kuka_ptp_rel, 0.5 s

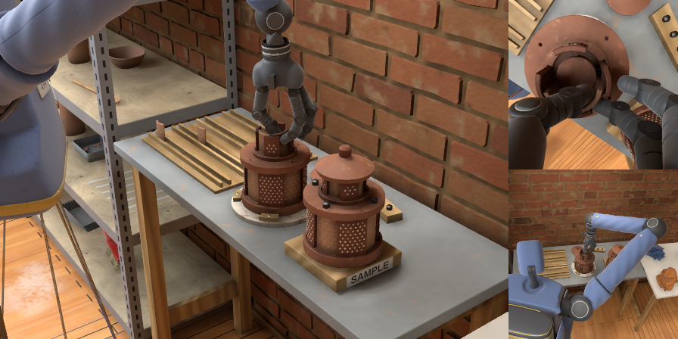R joints 134 35 -128 122 -62 21 -158, 660 -176 192, 6 1 -100, 86 -51 4, 13, tips 0 -11 176, 15 38 178, -15 10 176. Torso joints 606. Base. Camera 331 -1576 826, 16 88 -45, 98 -20 -3

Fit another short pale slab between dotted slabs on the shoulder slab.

PTP_REL {A1 -0.80, A2 -0.08, A3 -0.01, A4 -1.55, A5 -0.14, A6 2.22, A7 -0.02}
GRIP(8.4)
